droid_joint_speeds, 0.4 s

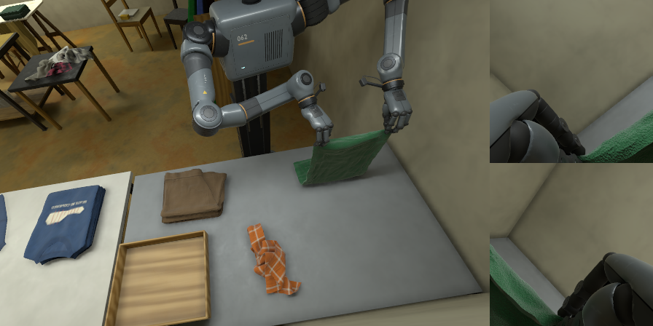R joints 65 26 -88 119 9 -96 102, 463 107 339, 30 2 -95, 95 9 30, 1, tips 18 36 125, 24 53 126, 6 55 125, -13 48 121. L joints 107 112 -148 120 -40 -10 131, 506 346 343, 30 -5 -95, -93 19 -31, 0, tips 14 -38 124, 24 -51 125, 6 -52 125, -13 -47 121. Torso joints 857. Base. Camera 896 -261 999, -56 9 -82, 30 95 -10

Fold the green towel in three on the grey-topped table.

[-0.03, 0.03, -0.02, -0.21, -0.01, 0.26, -0.02, 1.00, 0.000, 0.000, 0.000, 0.000, 0.000, 0.000, 0.000, 0.000, 0.000, 0.000, 0.000, 0.000, -0.54, -0.39, 0.52, -0.28, -0.31, -0.06, 0.58, 1.00, 0.000, 0.000, 0.000, 0.000, 0.000, 0.000, 0.000, 0.000, 0.000, 0.000, 0.000, 0.000, -0.002, 0.000, 0.000, 0.000]
